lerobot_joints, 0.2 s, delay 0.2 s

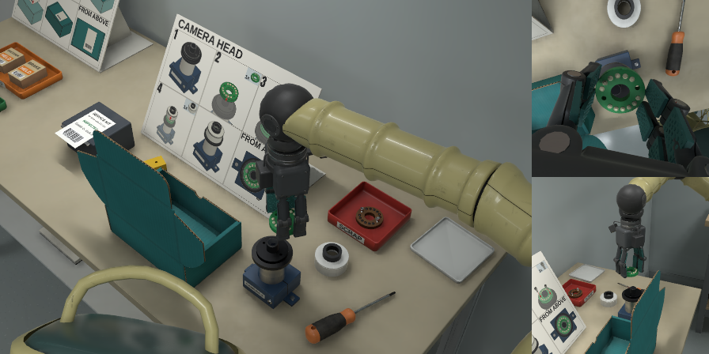R joints 122 11 79 97 -60 -83 -56, 616 183 976, 0 -1 -100, -67 -74 1, 56. Torso joints 434. Camera -58 -207 1832, 60 39 -70, 54 -84 1
{"j1.pos": 121.7, "j2.pos": 10.7, "j3.pos": 79.5, "j4.pos": 97.2, "j5.pos": -59.7, "j6.pos": -83.5, "j7.pos": -56.4, "grip.pos": 50, "t1.pos": 433.9}

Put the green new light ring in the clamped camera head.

{"j1.pos": 122.8, "j2.pos": 8.5, "j3.pos": 80.3, "j4.pos": 97.8, "j5.pos": -58.0, "j6.pos": -82.6, "j7.pos": -51.4, "grip.pos": 42, "t1.pos": 434.2}
